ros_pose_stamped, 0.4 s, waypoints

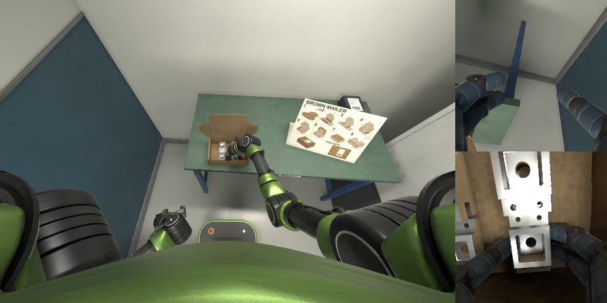R 542 -44 24, 14 -1 -99, 0 -100 1, 34, tips 0 -26 145, 12 25 146, -12 25 146. L 209 253 121, 42 6 -91, -15 99 0, 55, tips 0 37 145, 12 -35 146, -12 -36 146. Base. Head 0 62. Camera 96 1 937, 47 0 -88, 0 -100 0
right_pose: {position: {x: 0.5424, y: -0.0437, z: 0.0237}, orientation: {x: 0.998, y: -0.002, z: 0.069, w: 0.003}}
right_gripper: {position: 0.0337}
right_thumb: {thumb_x: 0.0000, thumb_y: -0.0259, thumb_z: 0.1449}
right_index: {index_x: 0.0115, index_y: 0.0250, index_z: 0.1462}
right_middle: {middle_x: -0.0115, middle_y: 0.0248, middle_z: 0.1465}
left_pose: {position: {x: 0.2092, y: 0.2532, z: 0.1211}, orientation: {x: -0.075, y: 0.974, z: 0.017, w: 0.215}}
left_gripper: {position: 0.0553}
left_thumb: {thumb_x: 0.0000, thumb_y: 0.0369, thumb_z: 0.1455}
left_index: {index_x: 0.0115, index_y: -0.0353, index_z: 0.1460}
left_middle: {middle_x: -0.0115, middle_y: -0.0357, middle_z: 0.1464}
base: {forward: 0.0000, left: 0.0000, turn_left: 0.000}
head: {pan: 0.001, tilt: 1.082}

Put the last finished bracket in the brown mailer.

right_pose: {position: {x: 0.5425, y: -0.0435, z: 0.0230}, orientation: {x: 0.998, y: -0.002, z: 0.069, w: 0.002}}
right_gripper: {position: 0.0456}
right_thumb: {thumb_x: 0.0000, thumb_y: -0.0330, thumb_z: 0.1451}
right_index: {index_x: 0.0115, index_y: 0.0322, index_z: 0.1463}
right_middle: {middle_x: -0.0115, middle_y: 0.0320, middle_z: 0.1467}
left_pose: {position: {x: 0.2085, y: 0.2534, z: 0.1212}, orientation: {x: -0.075, y: 0.974, z: 0.017, w: 0.215}}
left_gripper: {position: 0.0552}
left_thumb: {thumb_x: 0.0000, thumb_y: 0.0362, thumb_z: 0.1455}
left_index: {index_x: 0.0115, index_y: -0.0353, index_z: 0.1461}
left_middle: {middle_x: -0.0115, middle_y: -0.0350, middle_z: 0.1465}
base: {forward: -0.0002, left: 0.0007, turn_left: 0.000}
